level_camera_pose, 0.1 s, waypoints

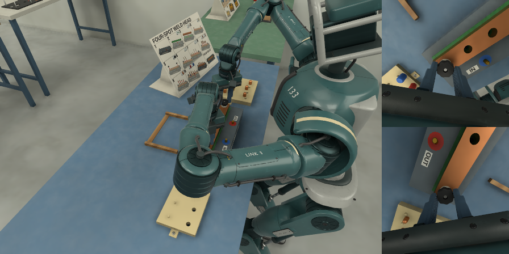R 138 635 859, 0 100 0, -94 0 -33, 31. L 48 636 615, 1 100 0, 94 -1 34, 31. Base. Camera 736, 0 68 74, 100 1 0
R535659465500600500406500467031 L512659404501600500594499534031 B500500500

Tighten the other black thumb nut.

R534659465501600500406501467042 L512659404501600500594499533042
